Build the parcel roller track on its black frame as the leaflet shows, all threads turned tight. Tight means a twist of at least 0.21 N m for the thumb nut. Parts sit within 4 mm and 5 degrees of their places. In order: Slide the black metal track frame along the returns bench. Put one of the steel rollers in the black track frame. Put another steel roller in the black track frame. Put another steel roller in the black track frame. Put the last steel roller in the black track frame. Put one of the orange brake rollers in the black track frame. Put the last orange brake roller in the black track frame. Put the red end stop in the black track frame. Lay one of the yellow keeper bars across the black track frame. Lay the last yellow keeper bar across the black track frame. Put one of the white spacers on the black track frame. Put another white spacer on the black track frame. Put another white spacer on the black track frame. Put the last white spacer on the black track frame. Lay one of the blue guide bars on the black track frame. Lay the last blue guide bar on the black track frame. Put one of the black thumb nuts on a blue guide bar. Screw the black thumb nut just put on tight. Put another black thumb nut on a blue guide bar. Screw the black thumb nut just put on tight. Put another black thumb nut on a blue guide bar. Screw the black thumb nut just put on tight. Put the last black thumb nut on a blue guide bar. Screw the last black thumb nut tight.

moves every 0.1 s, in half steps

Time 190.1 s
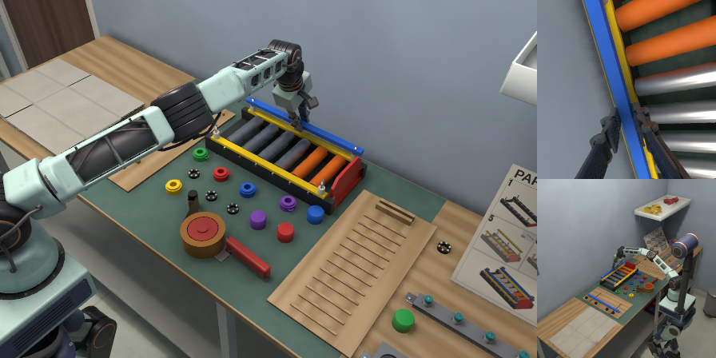C545 R527709518522593531441538428021e460632426

hold
R500502500496500502500
R500506502492500504500
R500508502
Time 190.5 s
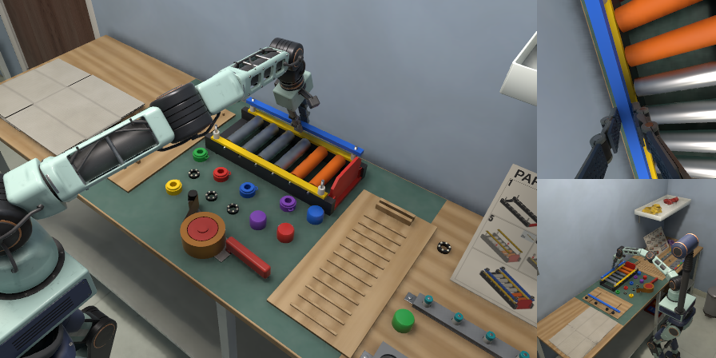C545 R527709518520594528441534427021e459635430

R500508500498500500510
R502500498500500500508
hold
hold
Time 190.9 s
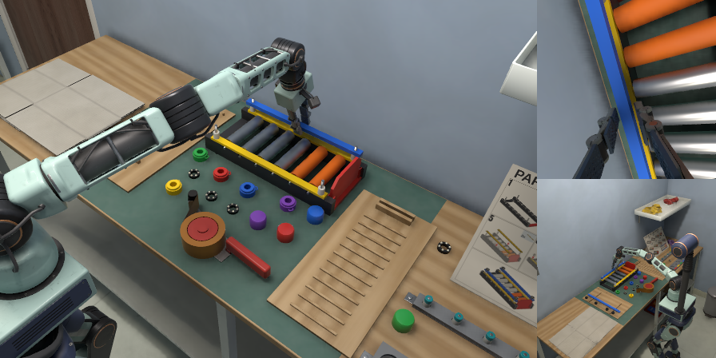C545 R527710518520594527441533427029e458636431

hold
hold
R498492498
R494482494
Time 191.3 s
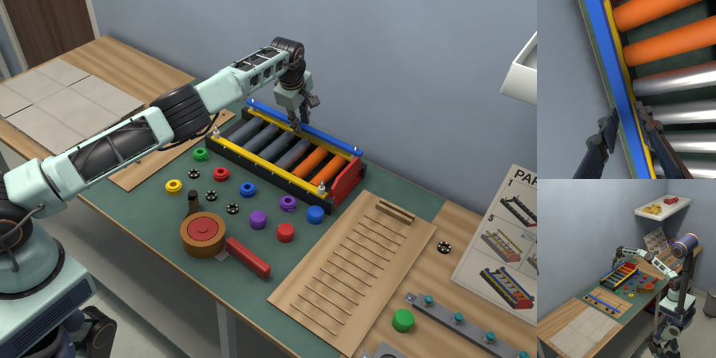C545 R526709518520594527441533427029e458635431

R480468493500504502500
R464458493502510504500
R440454498502520508500
R420454498500528512500
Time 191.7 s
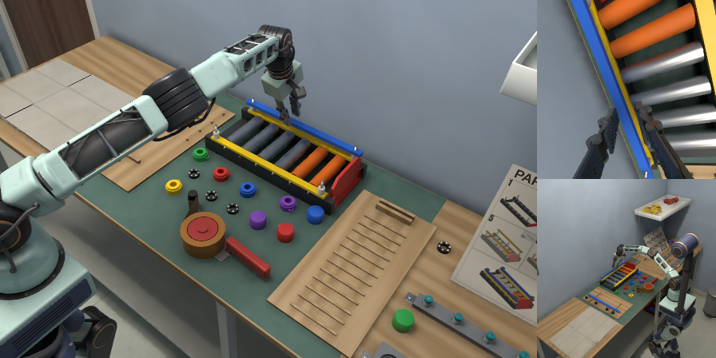C545 R516700517519595526432532434029e458624425

R406458505498530514500
R402462507498534514500e474444495
R398464507498536514500e472448497
R396466507500536514500
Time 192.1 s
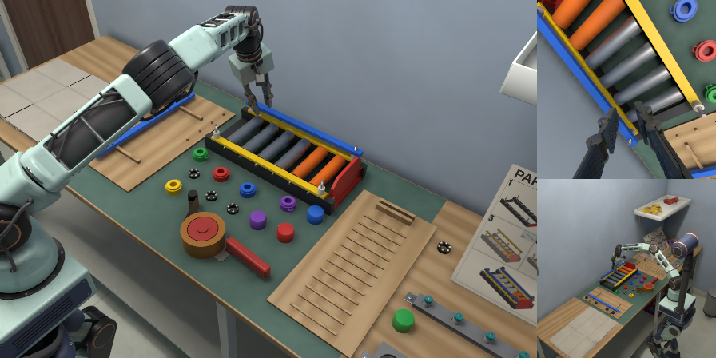C545 R495692518516597521414524454029e453610423

R394472507498536514500
R398482507498534514500
R394492509498534514500
R392498507498536512500
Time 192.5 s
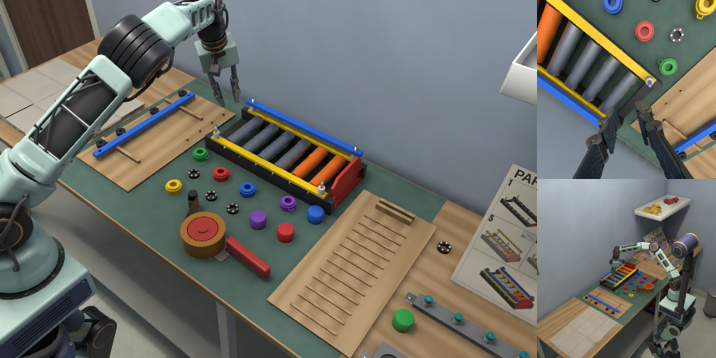C545 R472688520511598516403515478029e444600425

R390500507496536512500
R392500509496536512500e465482519
R394502509496536510500e467486519
R392502507496536510500
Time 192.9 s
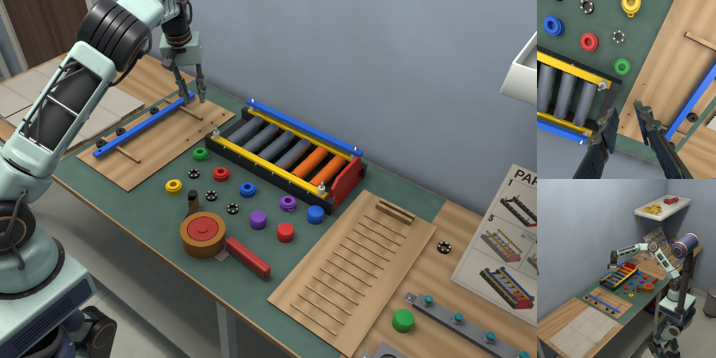C545 R448689522508599511400507505029e436595429

R390508507496536510500
R394516507496536510500
R396526509496536508500
R400532509496536508500
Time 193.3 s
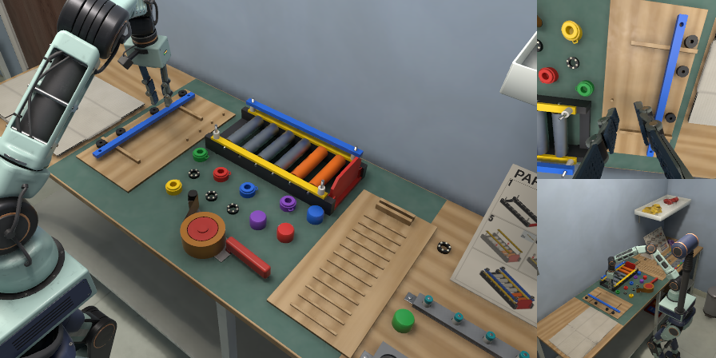C545 R425693524504600506405502532029e427593436

R400538507496536508500
R400540507494536508500
R408538507494534506500e469518537
R418534506496530506500e475518531
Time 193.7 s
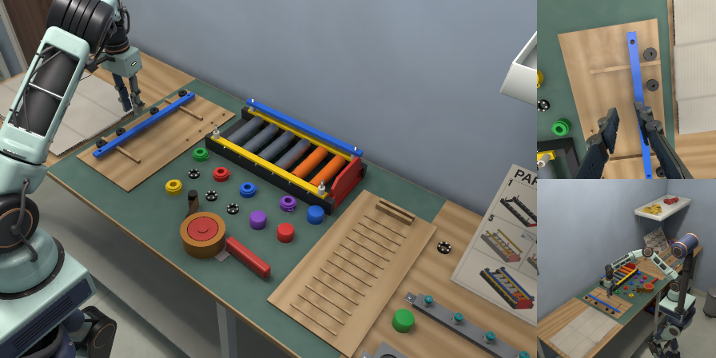C545 R404701525500600501417500556029e419596444

R442524504498522504500
R462514503498514502500
R482506503
R496502500500502502500
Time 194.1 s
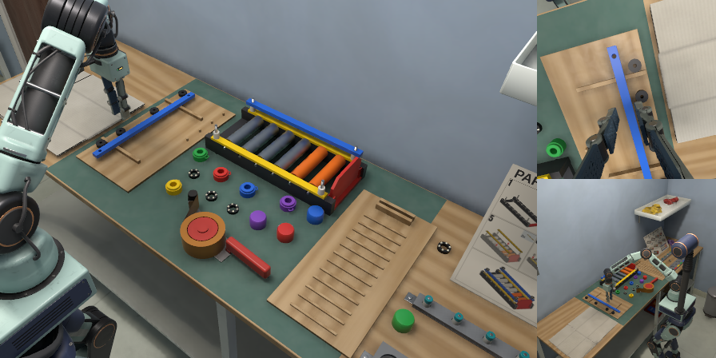C545 R397704526499600499423499563029e415598448

hold
hold
R504506508
R513514518
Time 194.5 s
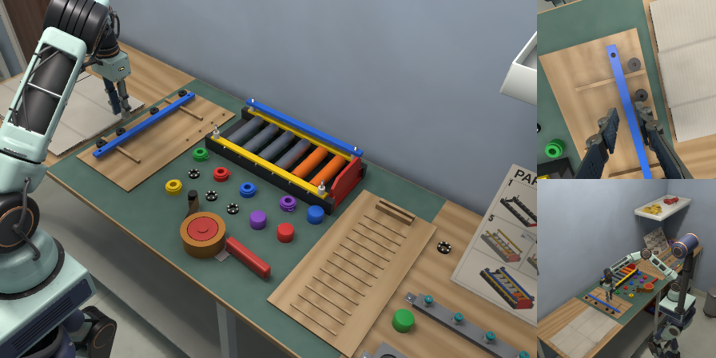C545 R398705527498600500423499564029e415598448

R525528531
R533538541
R539544547
R539544547
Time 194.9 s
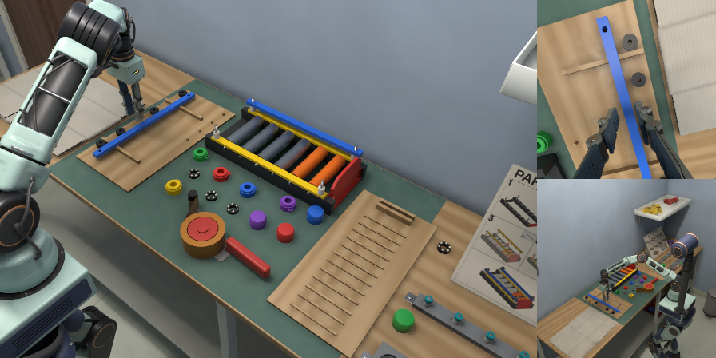C545 R405713536498600499423499563029e417608454

R533542543
R525540533
R515534520502500498500
R506530508
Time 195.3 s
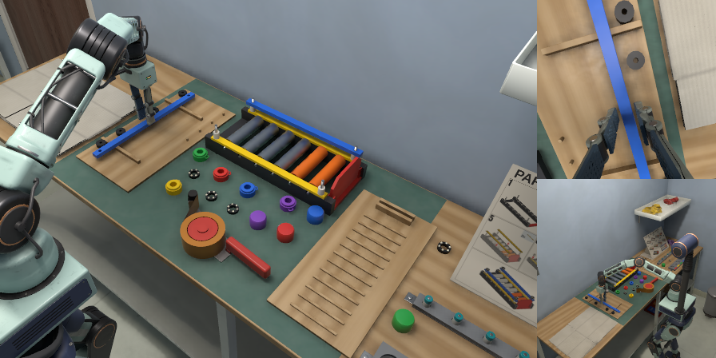C545 R410721542498600499423499563029e417619460

R500520502
R500514500
hold
hold
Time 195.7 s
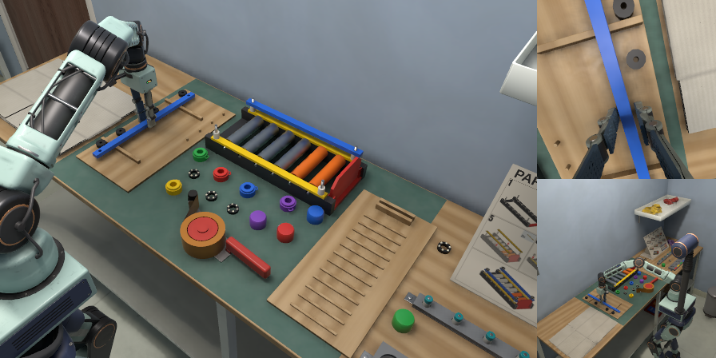C545 R410724542499600500423499563029e417620461

hold
R500500500500500500471
hold
hold
hold
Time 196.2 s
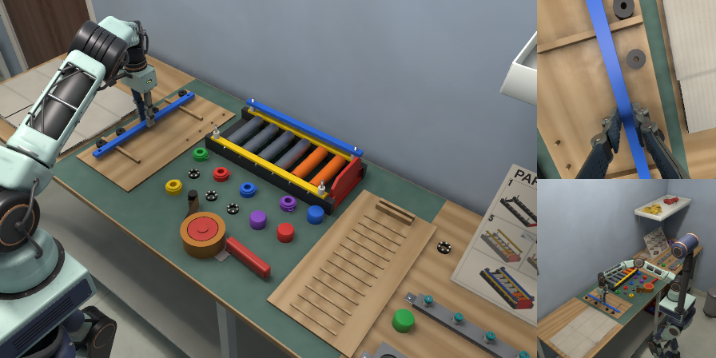C545 R410724542499600500423499563019e417620461

hold
hold
hold
hold
R500490500
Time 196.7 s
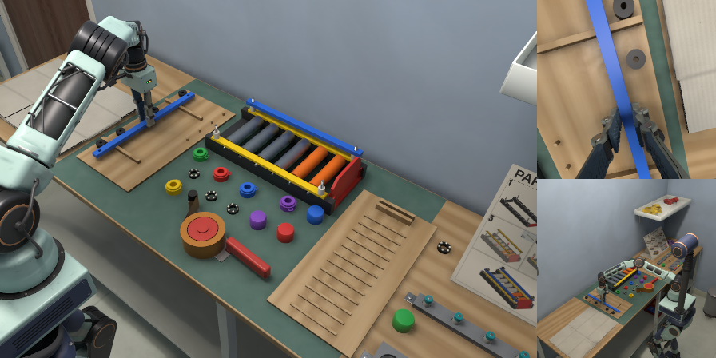C545 R410724542499600500423499563019e417620461

R502480500
R510464494500506500500
R520454487500512500500e515472482
R535450477500518500500
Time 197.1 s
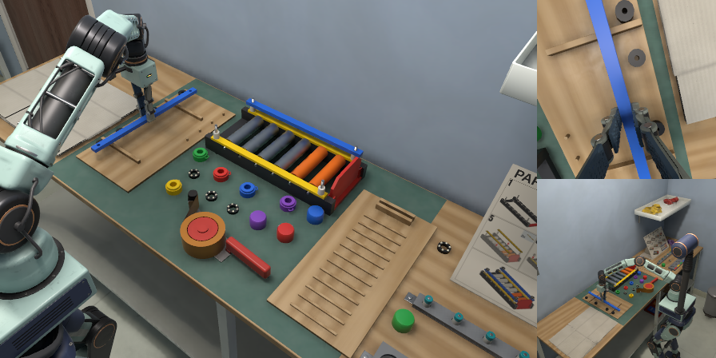C545 R412717540499600500426499567019e418616458

R551452468500526500500
R561456464500532500500
R565456460500536500500
R567458458500536500500
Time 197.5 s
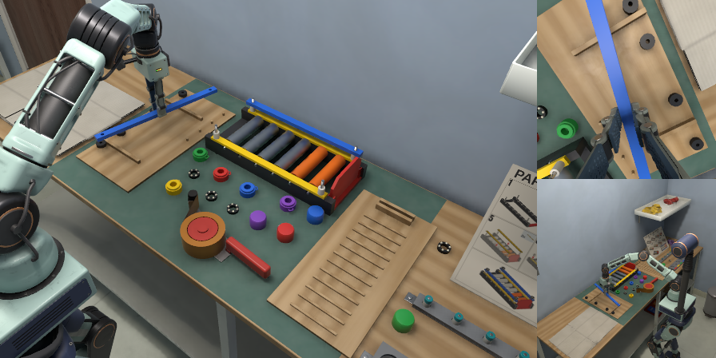C545 R424707533499600501443499582019e423606450

R567460458500534500500
R569464460500534500500
R573470458500536500500e523476461
R573480456500536500500e525482463
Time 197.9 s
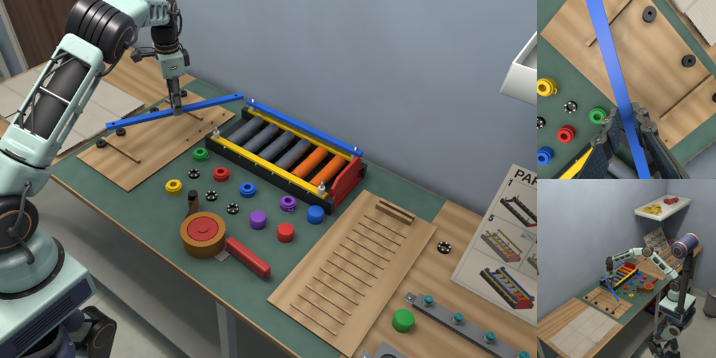C545 R439699524499600501467498594019e428599441

R573486454500536500500e521482465
R575488456500536500500e519484469
R577490454500536500500e519488469
R575490454500534500500e519490471
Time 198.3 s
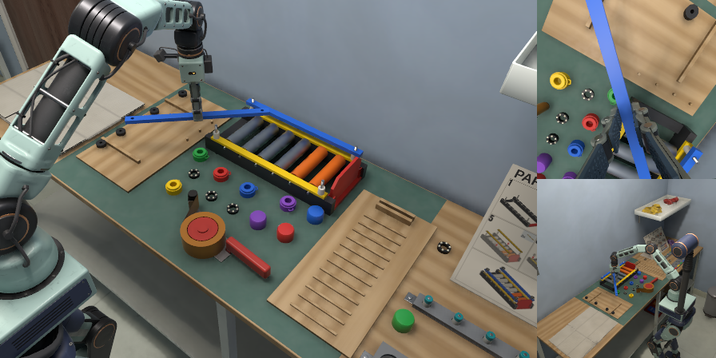C545 R456697514499600502494498600019e432595434

R575490454500534498500e517492471
R575492456500536498500
R577494456500536500500
R577494454502536500500
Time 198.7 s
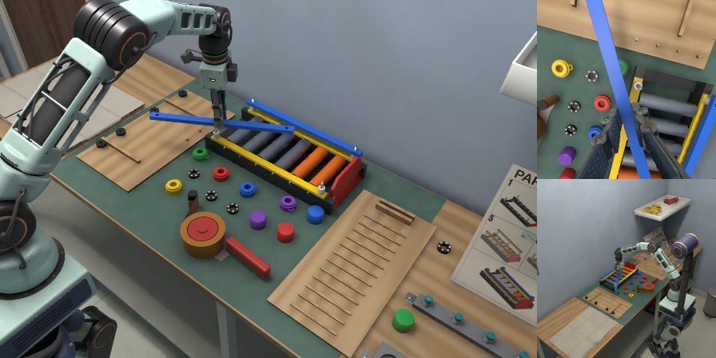C545 R472695504500600502521498598019e436594428

R575496454502536500500
R577496452500536498500
R577500454500536500500
R571502458502532500500
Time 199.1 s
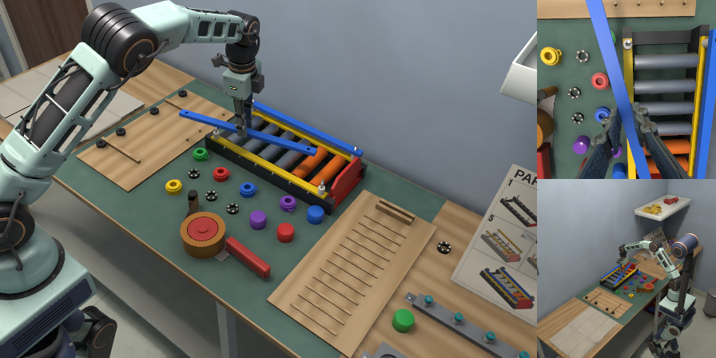C545 R488695494500600503546497588019e440595424

R567506460502530500500
R549512471500524498500
R533520479500516498500
R516520490500508500500e516510494
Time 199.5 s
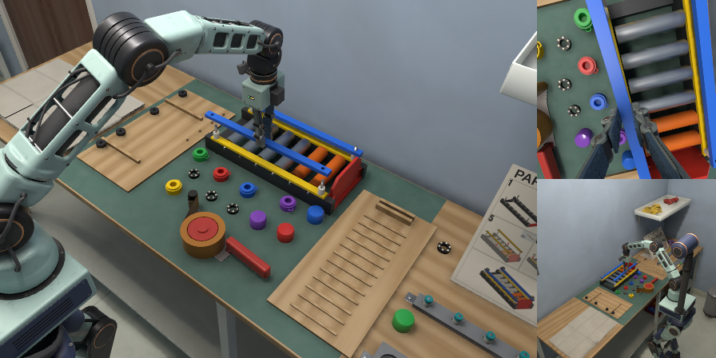C545 R500698487501600503562497579019e444598422

R506516496e512510496
R502508500
hold
hold
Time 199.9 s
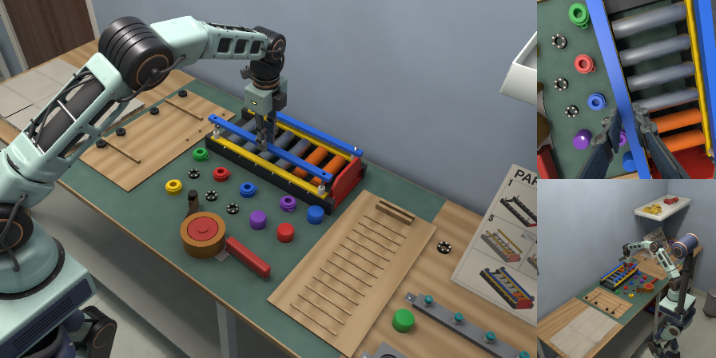C545 R500700486501600503563497578019e446599422

hold
R498500500498500498500
R496500502498500494500
R498504502498498496500
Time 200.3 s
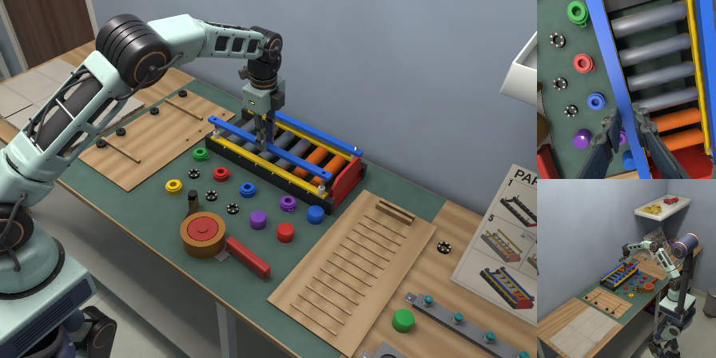C545 R500700486503600502563496578019e445599422

R500508502
R500512500
R500510500
R500510500
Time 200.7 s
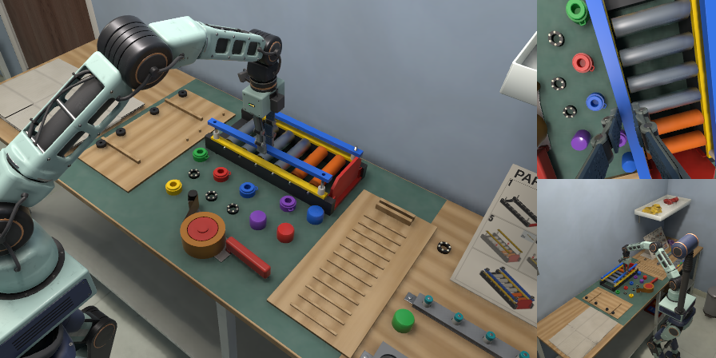C545 R500702487503600502562497578019e445600423

R500510500
R500512500
R498512498
R498516498
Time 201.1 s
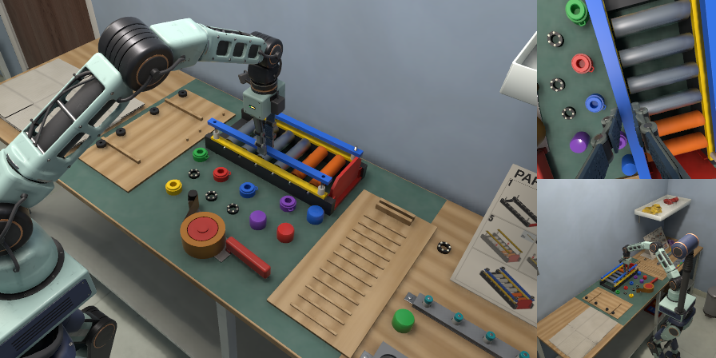C545 R500703487502600503562496578019e446600422

R498522498
R498530498
R498538498
R498540498
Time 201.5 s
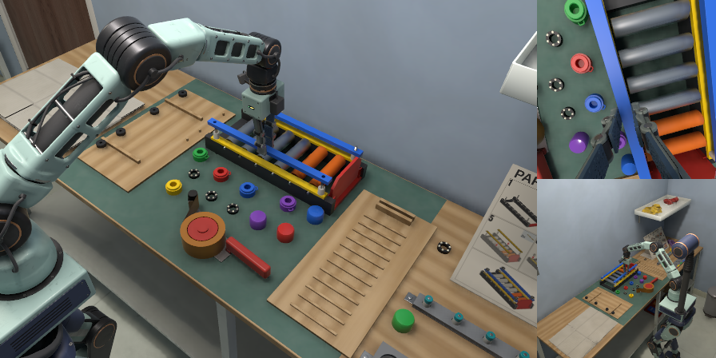C545 R500703486504600504562495578019e446600423

hold
hold
R498534498
R498530498
R498518498
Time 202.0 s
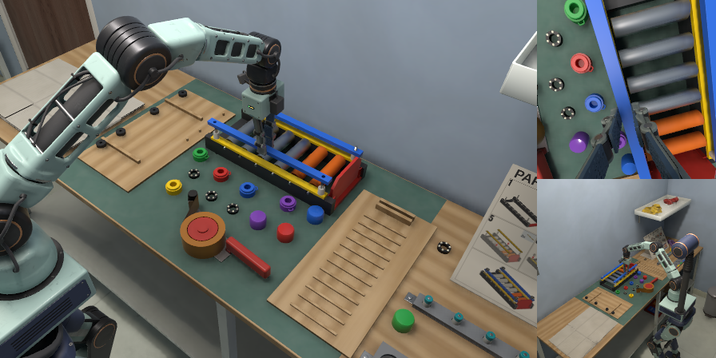C545 R500703487503600503562495578019e445600423

R498506498
R498494498
R498484498
R500480500
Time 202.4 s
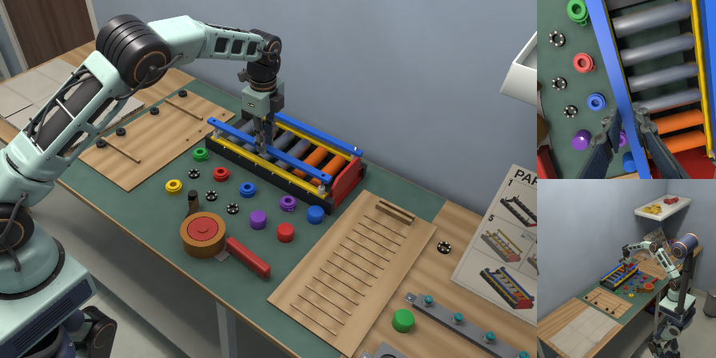C545 R500701486503600502562497578019e445599423

R502486502
R502494502500502500500
hold
hold
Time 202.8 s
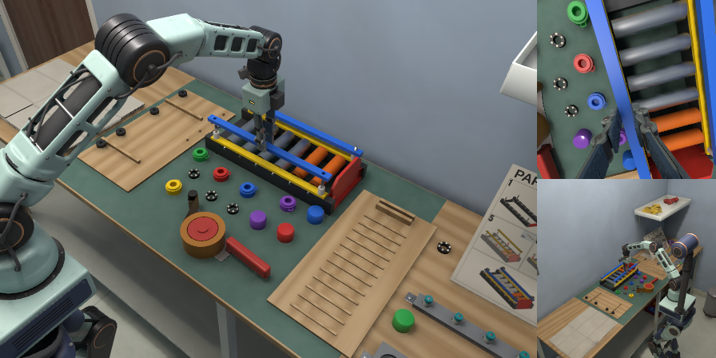C545 R500700486503600502563497578019e444599423

R500504500
R502510500
R502512500
R500510500
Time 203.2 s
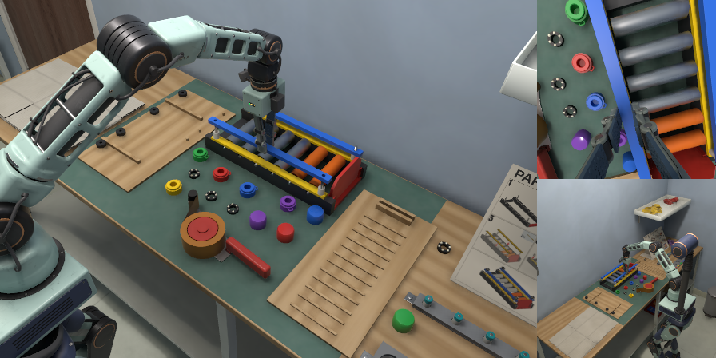C545 R500702486503600502563497578019e445599423

R500510500
R500512500
R500512500
R498512500
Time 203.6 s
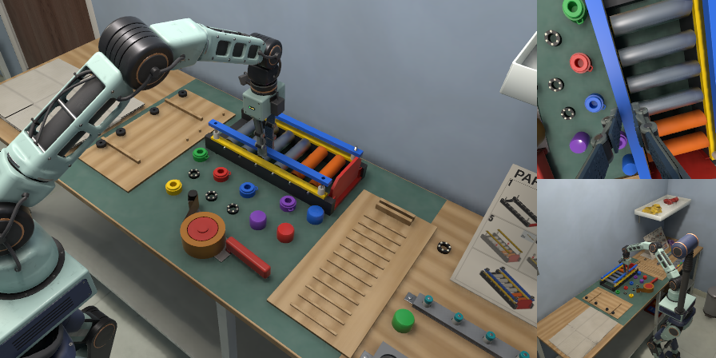C545 R500705486503600502563497578019e445600424

hold
hold
hold
R500502498
R500506498
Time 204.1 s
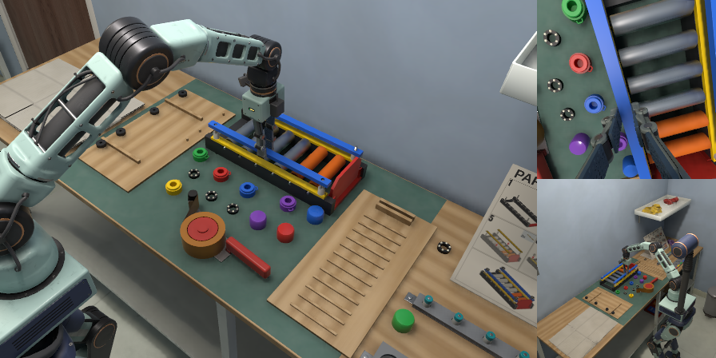C545 R500706486503600502563497578019e445600424

R500512498
R498516498
R498512498
hold
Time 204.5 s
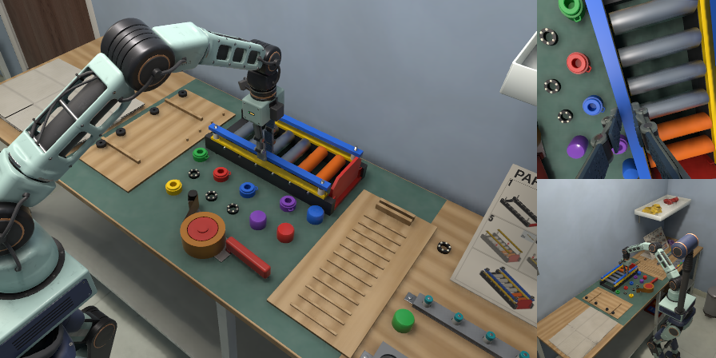C545 R500708486503600502563496578019e446601424

hold
hold
R500492498500500502500
R500484498502500504500
R498484498502500504500
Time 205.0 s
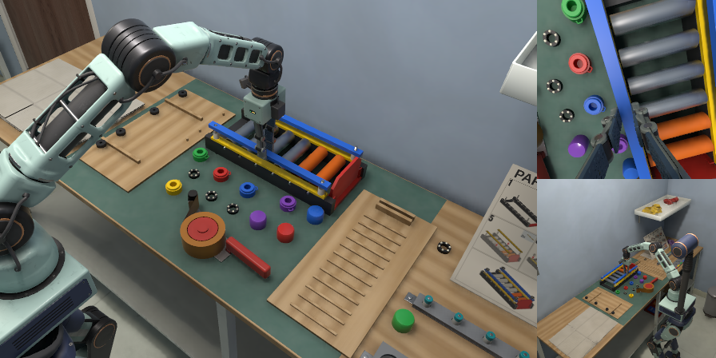C545 R500706486501600503563497578019e446601423

hold
R498508498
R498516498
R498514498
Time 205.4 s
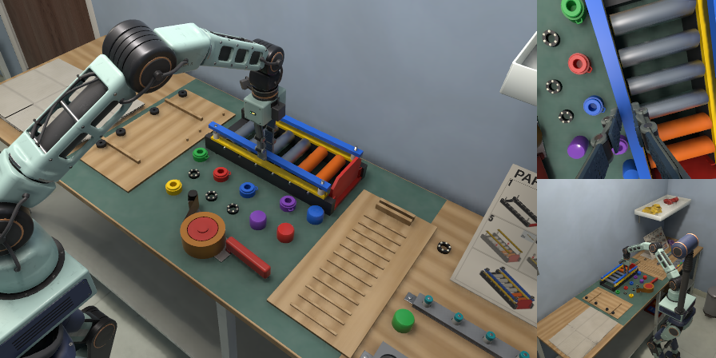C545 R500708486501600503563497578019e446601423

hold
hold
R500492498502500504500
R502486496504500506500
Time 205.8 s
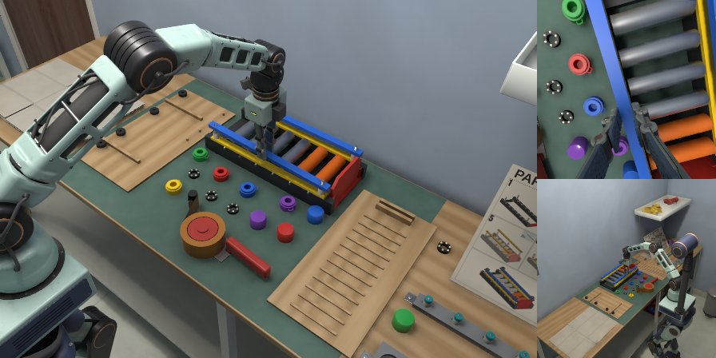C545 R500707486499600504563497578019e447602423

R502486496504502506500
R500494496
R498506498
R500516498e506506498
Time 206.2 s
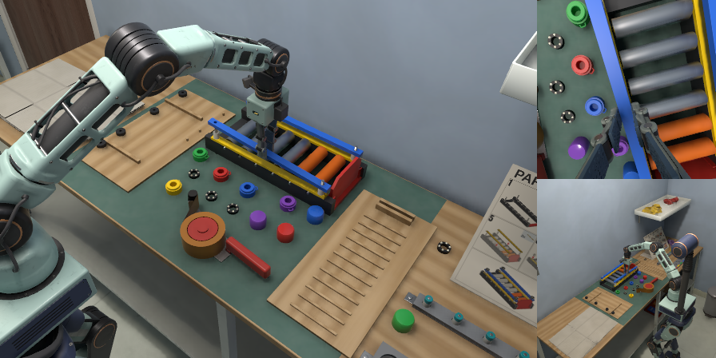C545 R500706486497600507563497578019e448602421

R500516498e506506498
hold
hold
R500506500
R500498500
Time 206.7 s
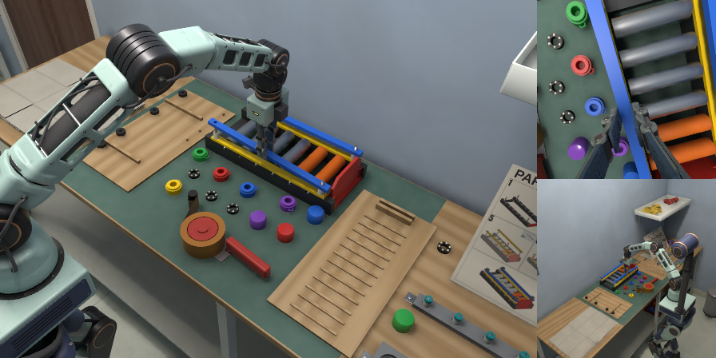C545 R500706486497600507563497578019e449602421

R498496500
hold
R498506498
R500514498
